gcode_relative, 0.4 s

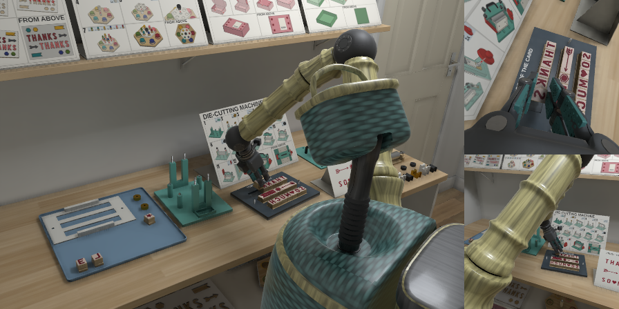R 647 -519 80, -5 -53 -85, -99 15 -3, 26. Camera -225 672 914, 58 -68 -45, -75 -66 3

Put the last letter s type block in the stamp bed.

G91 G1 X-3.3 Y0.4 Z-19.7 A-0.9 B-5.9 C0.4 S0.0
